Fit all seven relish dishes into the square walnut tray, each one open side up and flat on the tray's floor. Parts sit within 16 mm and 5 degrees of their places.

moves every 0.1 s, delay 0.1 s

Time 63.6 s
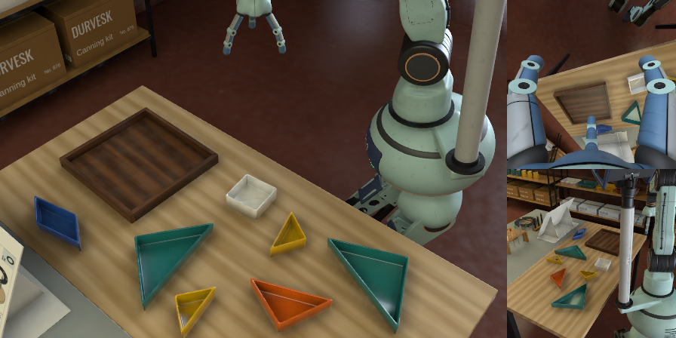C545 R497714584500600501506501400142t500418647i571541647m429541647e572613557

hold
B501499503
B505497511
B510493522
B515489534
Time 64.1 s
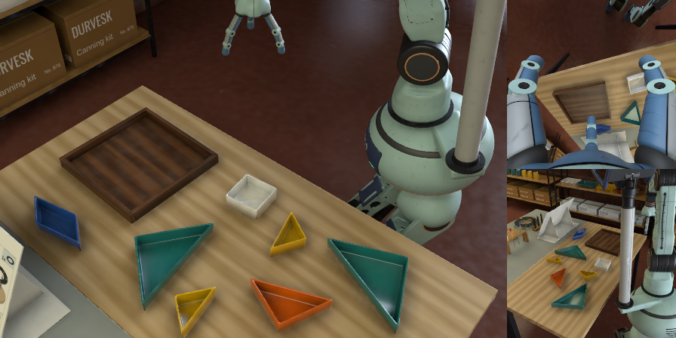C545 R496714582500600501508501400142t500418647i571541647m429541647e571613558

B520486544
B524484554
B528482562
B531480568
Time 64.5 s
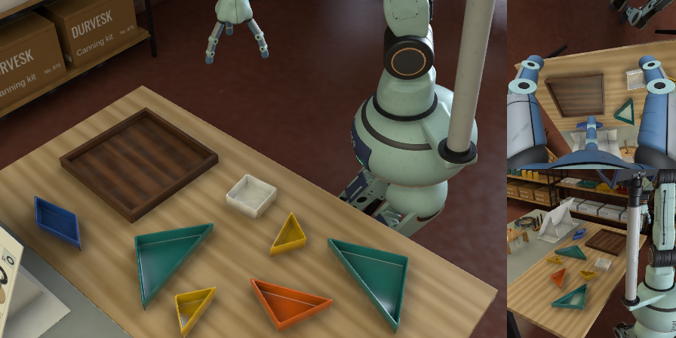C545 R483714574500600501522501402142t500418647i571541647m429541647e562613560

B534479574
B535478577
B536478579
B536478580
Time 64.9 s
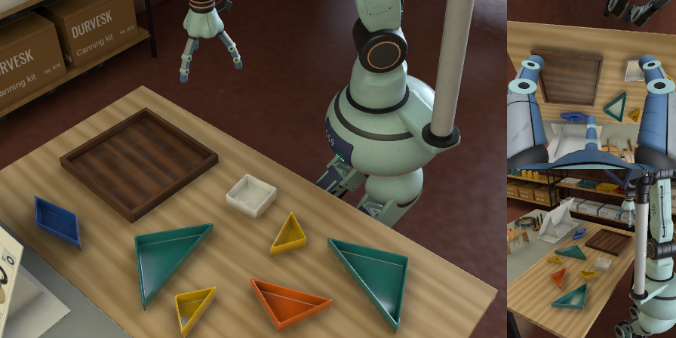C545 R465714556500600501543501410142t500418647i571541647m429541647e546613560

B535478577
B534478575
B531480569
B528482562
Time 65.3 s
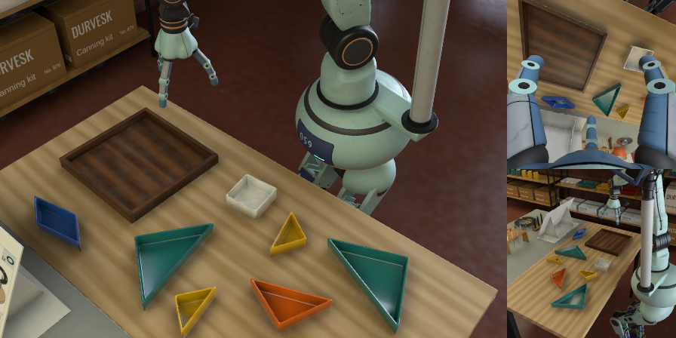C545 R452714534500600501563501422142t500418647i571541647m429541647e530613557

B525484555
B521486547
B517489538
B512492527
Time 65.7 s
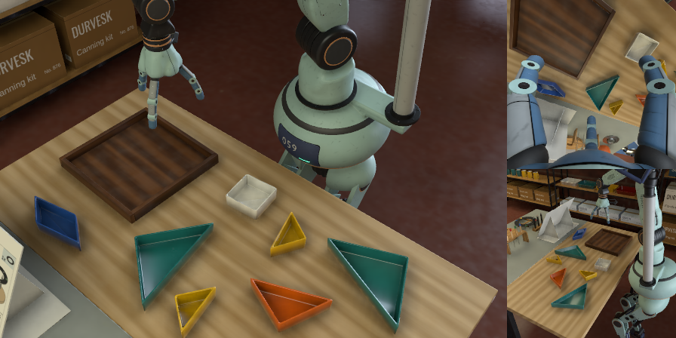C545 R445714518500600501574501433142t500418647i571541647m429541647e518613552

B506495516
hold
hold
hold
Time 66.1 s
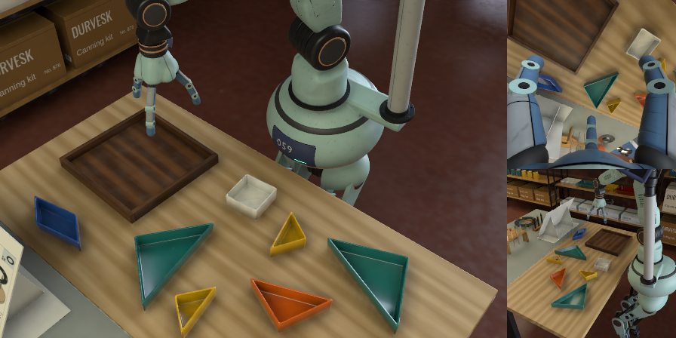C545 R445714514500600501577501436142t500418647i571541647m429541647e515613550

hold
hold
hold
hold
R507504492500502500500t500509500i492495500m508495500
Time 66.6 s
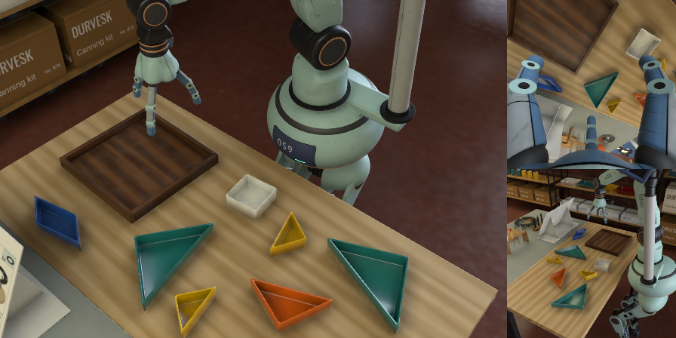C545 R445714514500600501577501436142t500418647i571541647m429541647e515613550

R516509483500506499500t500512500i490494500m510494500
R526516471499510499500t500511500i490495500m510495500
R534521463498514498500t500508499i491495499m509495499
R539523457498517498500t500506500i491495500m509495500
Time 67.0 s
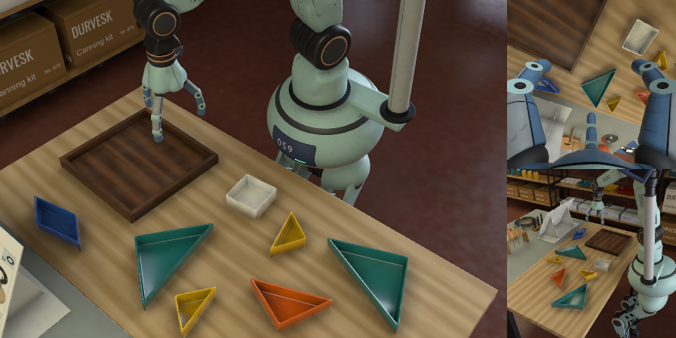C545 R451718507500600500571500430125t500429647i561535647m439535647e516613549

R541524455498519498500t500505500i491494500m509494500
R542525455497520498500t500506500i490494500m510494500
R541524456496521498500t500507500i490494500m510494500
R541524456496522498500t500508500i490495500m510495500
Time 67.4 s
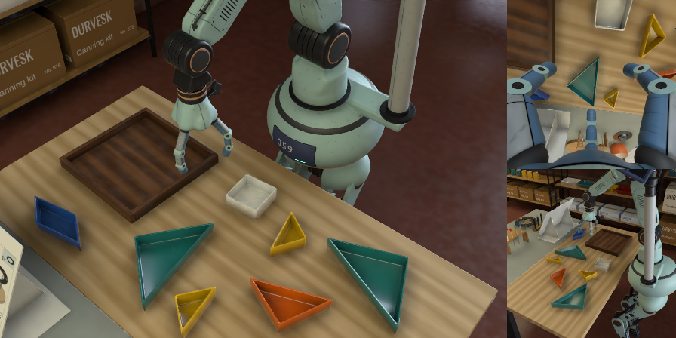C545 R469728488502600497549497413104t500436647i550529647m450529647e516615542

R541524456496522498500t500508500i490494500m510494500
R541524455496522498500t500508500i490494500m510494500
R542525454496522499500t500508500i490494500m510494500
R541525455496521499500t500509500i489494500m511494500
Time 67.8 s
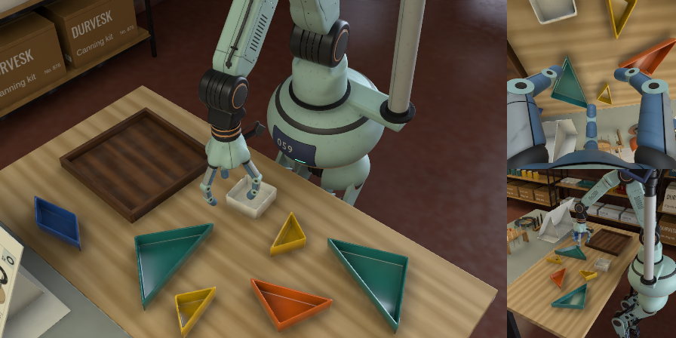C545 R486739468502600492518492402079t500446647i539522647m461522647e516619532

R542525455496521499500t500511500i489494500m511494500
R541525455496519500500t500512500i495497500m505497500
R541528455497518500500t500512500i495497500m505497500
R537534459497515500500t500512500
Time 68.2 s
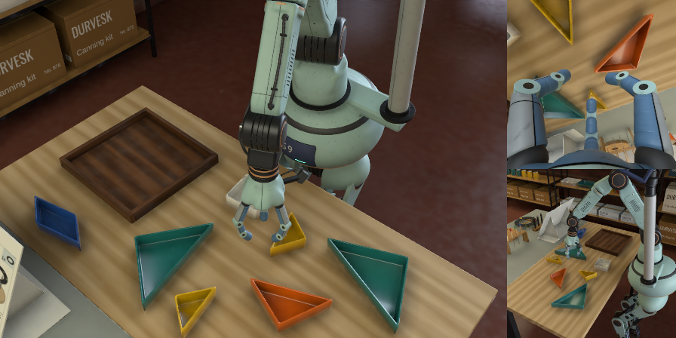C545 R504749449499599487488487401053t500459647i527516647m473516647e519625518

R530539466497512500500t500503499i493496498m507496498
R519536479498508500500t500510497i485491494m515491494
R509528490t500504499i496498499m504498499
R503515496t500510498i492495497m508495497
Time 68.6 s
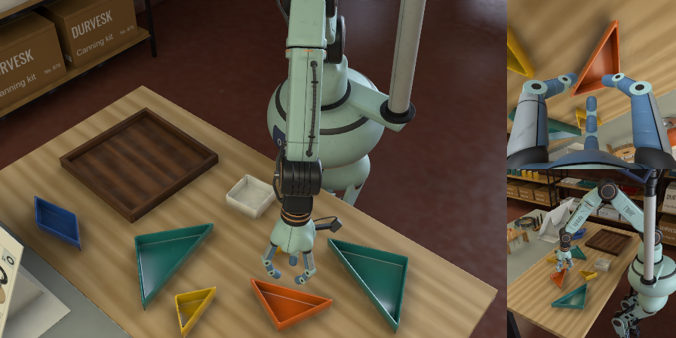C545 R517765435496599486471485406036t500469646i520512645m480512645e524637502

R501505499t500499502i508505503m492505503
R500500500499500500500
hold
R500501500t500504500i498499501m502499501
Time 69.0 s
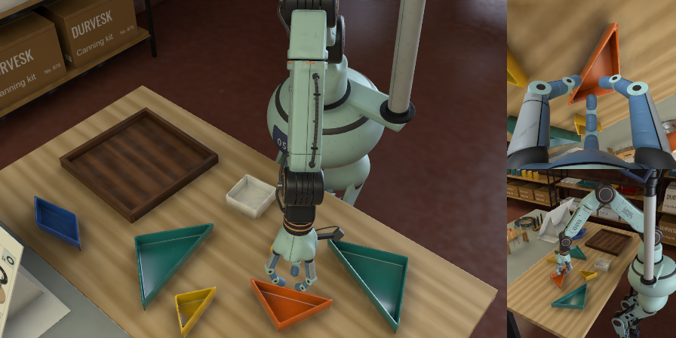C545 R518768434496599484470484406033t500473646i520512646m480512646e524639500

R499507499i497498501m503498501
R499513499499500501500t500505500i496498500m504498500
R499518500t500505500i495497500m505497500
R500521500i495497500m505497500
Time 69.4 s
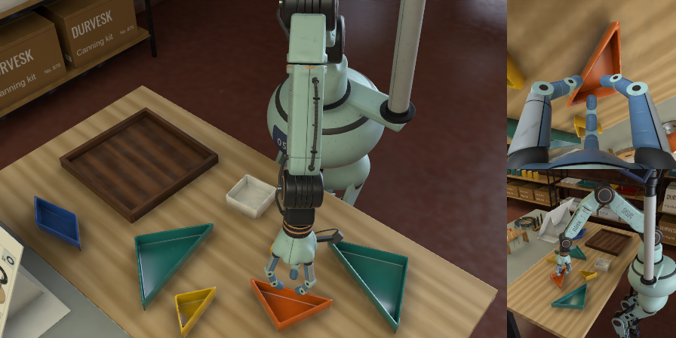C545 R518771434495599484470483406030t500477646i520512647m480512647e523641499

R500520501t500505500i495497500
R500514501t500505500i495497500m505497500
R500508501t500505500i495497500m505497500
R500503501t500505500i495497500m505497500
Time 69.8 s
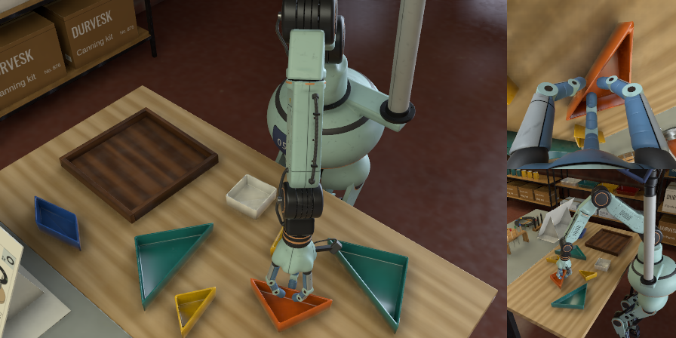C545 R518779434495599483470483406019t500483647i515509647m485509647e523645495

R500501501t500505500i495497499m505497499
R501501501t500503500i495497499m505497499
R501501501t500499500i495497500m505497500
R500501501
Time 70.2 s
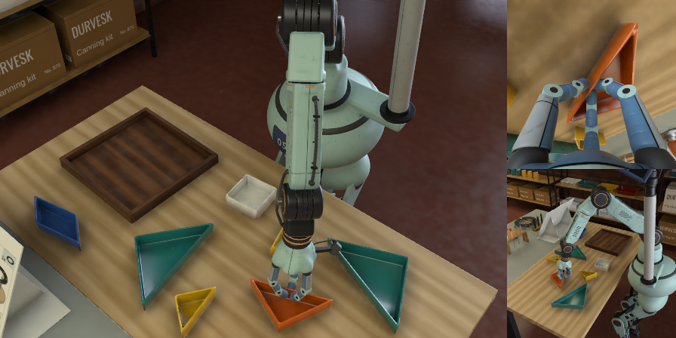C545 R518780435495598483470483406007t500487647i509506647m490506647e523646495

Ri495496500m505496500
R500501501t500507497i493495495m507496495
Rt500517492i482489486m518489486
Rt500525486i473484476m527484476
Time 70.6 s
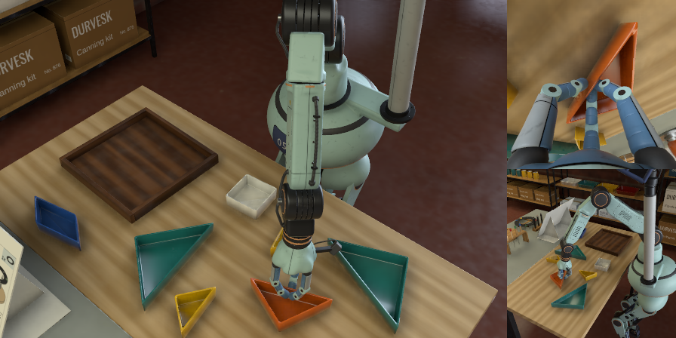C545 R518780435495598483470483406004t500486647i507504648m493504648e523646495

Rt500525485i472483475m528483475
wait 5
R500499500
hold
hold
R500488500
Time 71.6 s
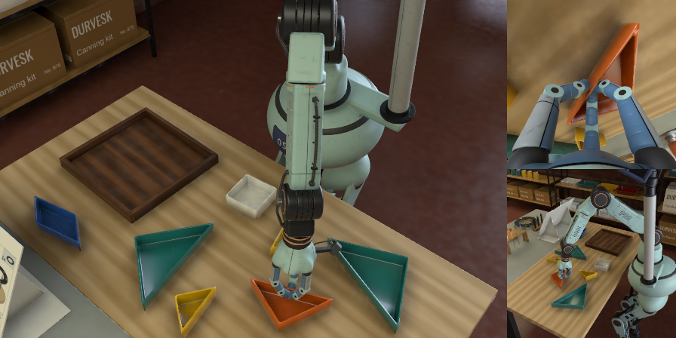C545 R518781435495599483470483406000t500489646i505504646m495504646e523646494

R499474501
R494459506500501500500
R486453514500503500500m527483476
R471463526500507500500
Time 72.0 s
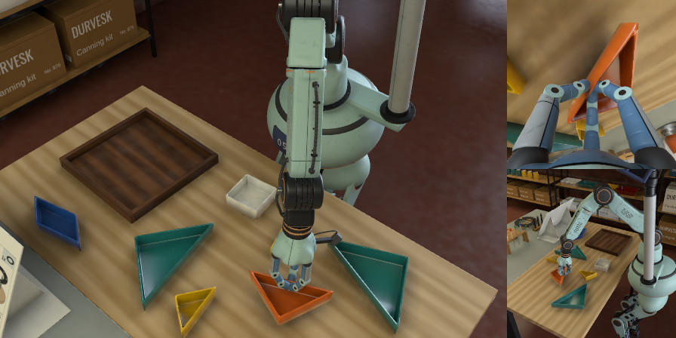C545 R517771436495599484470483406000t500490646i505504646m495504646e523640500

R458481537500510500500
R452493541500512500500
R450498542501513500500
R450499543501514500500
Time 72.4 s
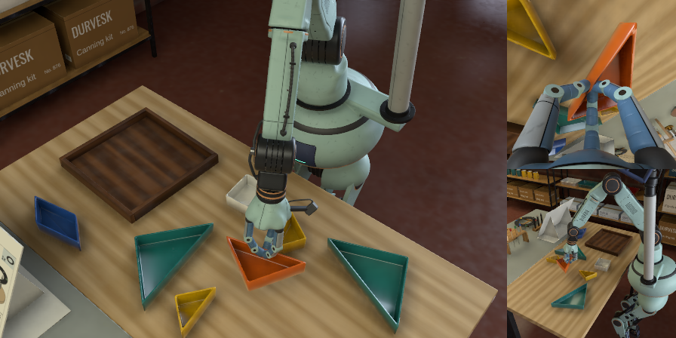C545 R501760450493598484458482411000t500490646i505504646m495504646e517629513

R450499544500515501500
R450500544500515501500
R451500543501515501500
R451500543501516500500
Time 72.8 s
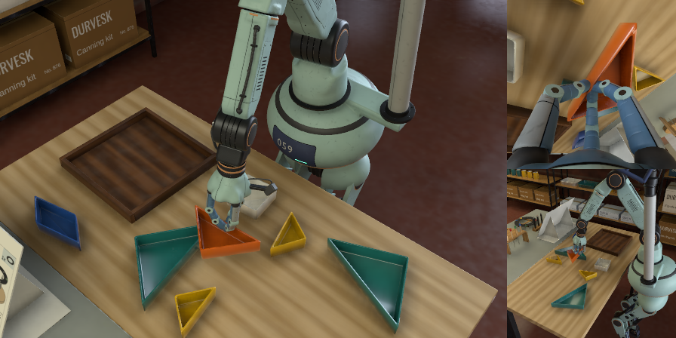C545 R479760469490598486440483422000t500490646i505504646m495504646e509626521

R450499542500517500500
R450499543500517501500
R450499543500516501500
R449500543501516501500
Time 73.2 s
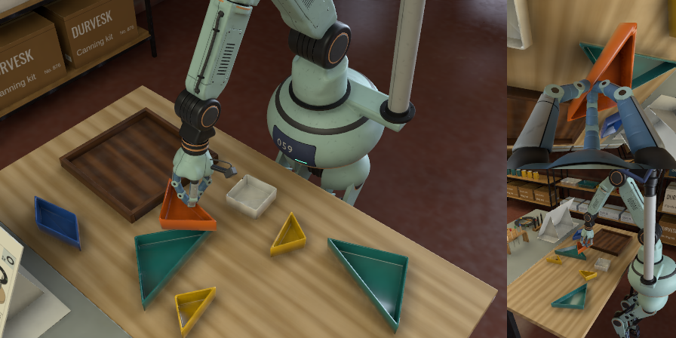C545 R458760487488599489423483439000t500490646i505504646m495504646e501626529

R449500543501516501500
R450500543500516501500
R449499543500516501500
R450499543501515501500
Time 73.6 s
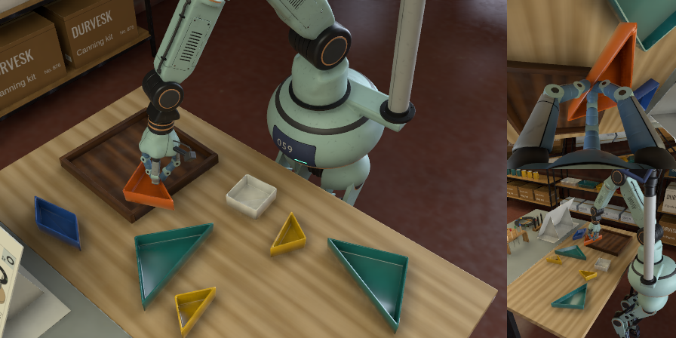C545 R436760506485599492410483459000t500490646i505504646m495504646e491628536

R449499543501515501500
R450500542500515501500
R449500543500514501500
R450503542501512501500
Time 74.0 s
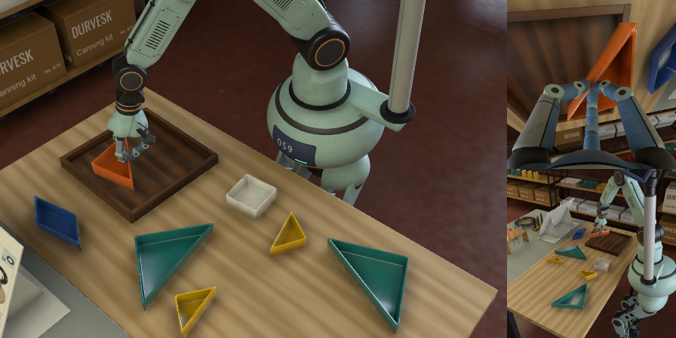C545 R415760524484599496403483480000t500490646i505504646m495504646e481633542

R455508538501510501500
R468513528500507501500
R481515516500504501500
R491510507
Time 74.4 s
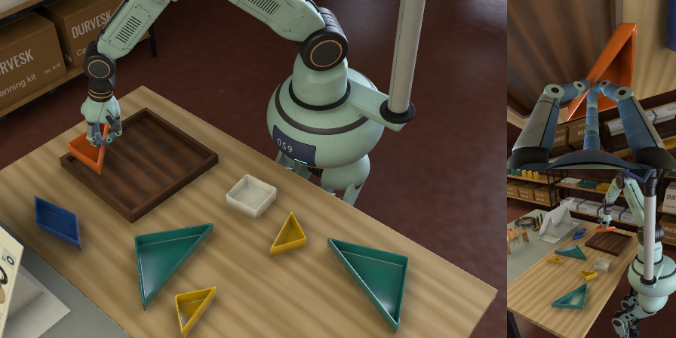C545 R397764541484599498401484494000t500490646i505504646m495504646e470641549

R498503502501501501500
hold
R500499499
hold
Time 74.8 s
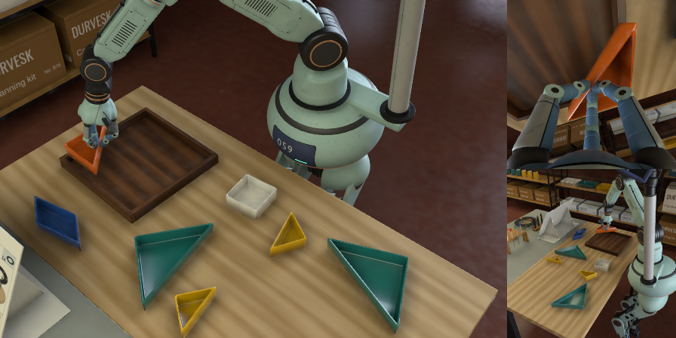C545 R394767543483599499402483496000t500490646i505504646m495504646e468644549

R501499500499500503500
R502500501499499505500
R501503501
R500508500
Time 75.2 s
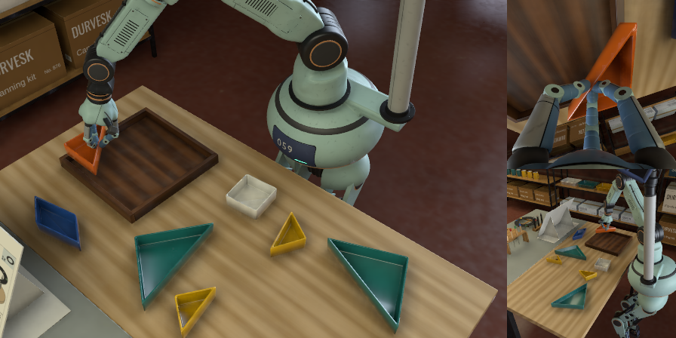C545 R394767542480598498402479496000t500490646i505504646m495504646e468643550

R499513500
R499516500
R497515500
R496513500
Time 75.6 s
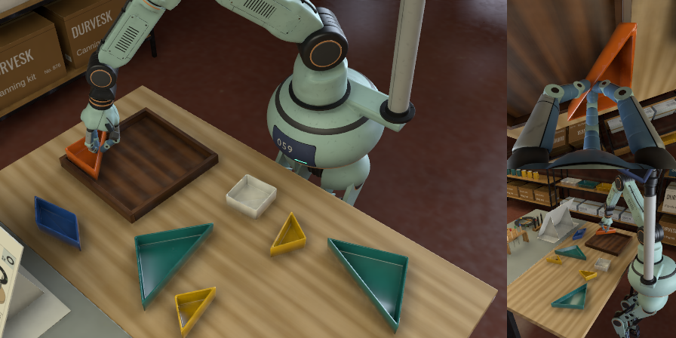C545 R394772543479598498402479496000t500490646i505504646m495504646e466646549

R496510500
R498508500
R498504500
hold
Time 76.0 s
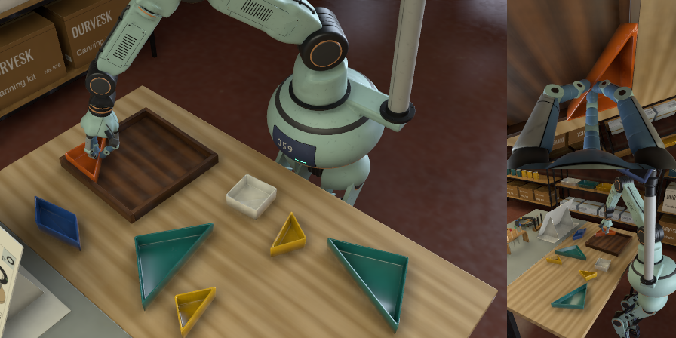C545 R393777543479598498402479496000t500490646i505504646m495504646e463649549

hold
Rt500523486i473484476
R498499499t500514491i483489485m517489485
Rt500496498i503501496m497501496
R498498499t500484500i518509500m482509500
Rt500483501i519510502m481510502
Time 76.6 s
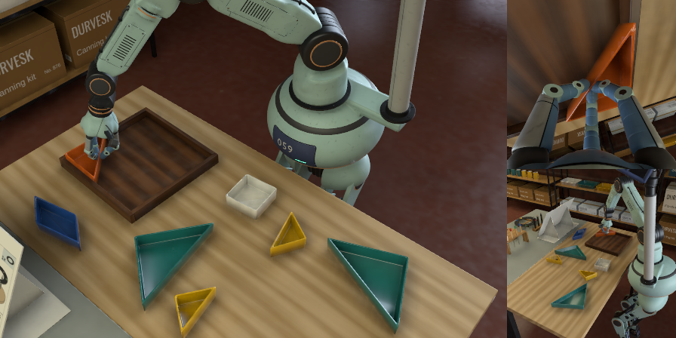C545 R393777543479598498402479496001t500488645i505504645m494504645e463650549

R500496500t500485501i516509503
R501490500t500494501
R501483498500503500500t500499500
R498478486500515497500
